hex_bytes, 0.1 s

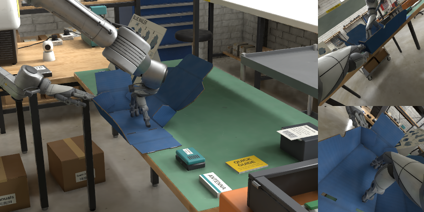R -80 680 1713, 0 100 2, -41 -2 91, 97, tips 9 -7 134, 25 108 136, 6 105 134, -12 109 131. L -336 702 1817, 37 93 -1, -93 37 0, 37, tips 30 -104 101, 28 -155 105, 2 -161 116, -18 -153 110. Base. Camera 1477, -1 35 94, 100 2 0

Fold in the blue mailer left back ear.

8008008008008008000EA8008008008008008008008008008008008007DA8178068008008009AF80080080080080080080B7F27EB800800800800800800
